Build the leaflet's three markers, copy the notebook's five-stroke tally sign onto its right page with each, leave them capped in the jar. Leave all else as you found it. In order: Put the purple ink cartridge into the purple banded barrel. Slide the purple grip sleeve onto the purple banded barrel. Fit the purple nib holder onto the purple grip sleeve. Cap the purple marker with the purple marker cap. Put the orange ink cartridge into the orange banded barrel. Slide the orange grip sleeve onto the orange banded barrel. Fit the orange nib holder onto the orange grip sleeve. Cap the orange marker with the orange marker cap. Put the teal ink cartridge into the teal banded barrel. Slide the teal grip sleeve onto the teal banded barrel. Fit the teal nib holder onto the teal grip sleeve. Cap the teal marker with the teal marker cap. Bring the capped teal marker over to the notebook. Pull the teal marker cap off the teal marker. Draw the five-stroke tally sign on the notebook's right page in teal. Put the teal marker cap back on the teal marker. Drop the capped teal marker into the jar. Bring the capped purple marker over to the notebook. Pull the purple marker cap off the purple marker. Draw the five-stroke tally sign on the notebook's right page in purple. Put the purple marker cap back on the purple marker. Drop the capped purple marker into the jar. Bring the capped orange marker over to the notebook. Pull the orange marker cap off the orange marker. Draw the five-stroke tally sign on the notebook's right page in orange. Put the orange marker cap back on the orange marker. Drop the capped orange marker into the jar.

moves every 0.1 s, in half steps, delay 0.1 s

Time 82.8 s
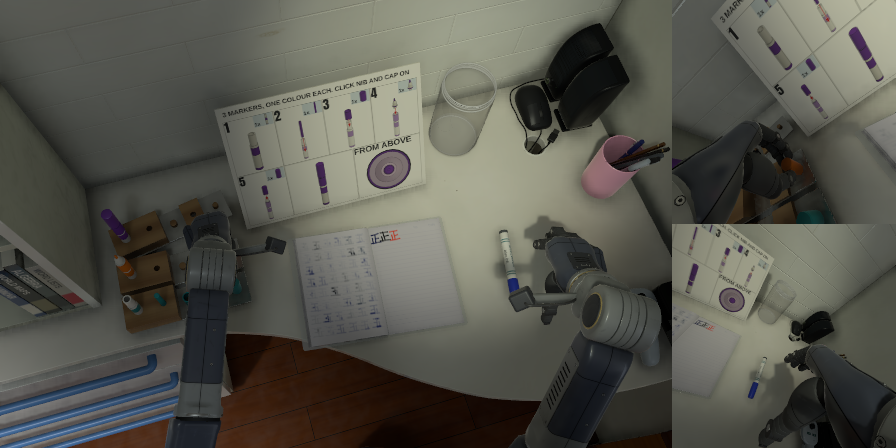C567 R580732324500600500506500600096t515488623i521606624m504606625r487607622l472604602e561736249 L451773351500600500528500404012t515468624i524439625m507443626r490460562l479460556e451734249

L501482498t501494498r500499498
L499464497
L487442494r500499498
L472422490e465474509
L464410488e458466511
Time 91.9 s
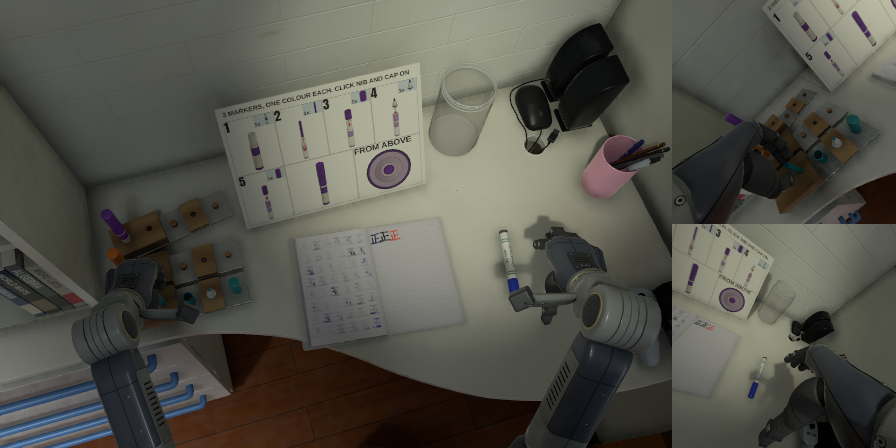C567 R580732324500600500506500600096t515488623i521606624m504606625r487607622l472604602e561735249 L425763326500600500512500401016t515469625i524437625m506437625r490460566l479461559e451735231

Li500505500m500506500
Lt500495500i500505500m500506500
Lt500495500i500505500m500506500
Lt500495500i500505500m500506500
Lt500497499i500501500m500501499
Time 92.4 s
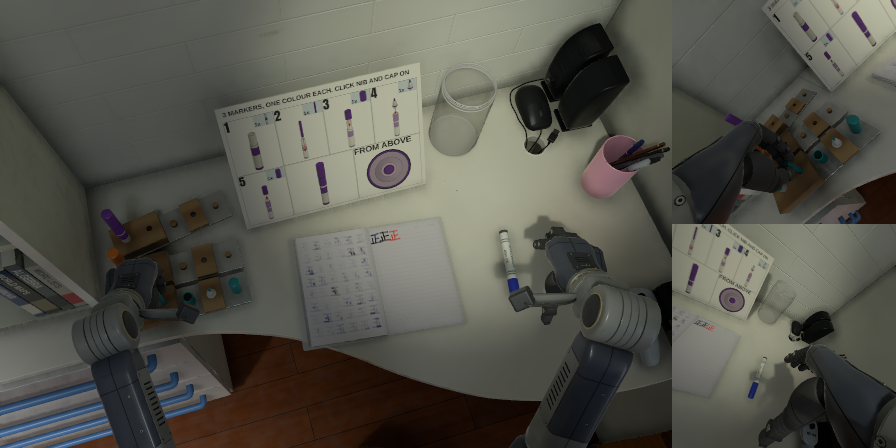C567 R580732324500600500506500600096t515488623i521606624m504606625r487607622l472604602e561735249 L425763326500600500512500401002t515462625i524444626m507446626r490460566l479461559e451735231

Lt500497498i499501499r500500498l500499499
Ll500499498
Lr500500497
Ll500500498
hold
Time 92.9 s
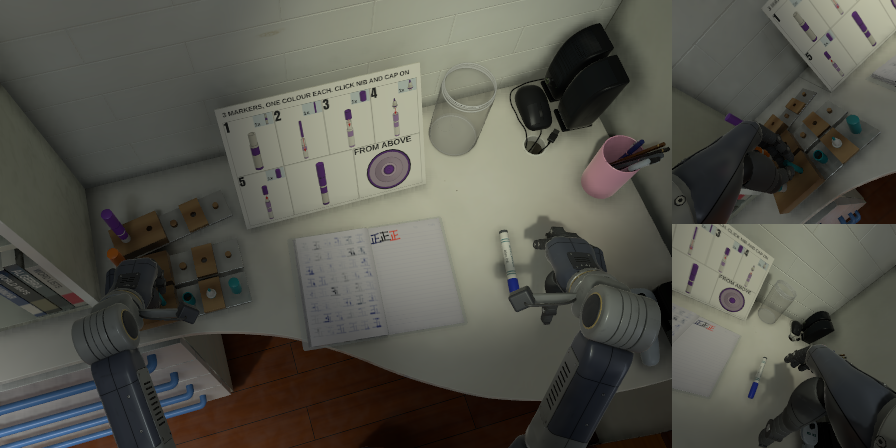C567 R580732324500600500506500600096t515488623i521606624m504606625r487607622l472604602e561735249 L425763326500600500512500401002t515462624i524443626m507446625r490460563l479460557e451735231

hold
L503480499
L503460499
L501452498e473484504
L501450496e472482503
L496438494e466476508
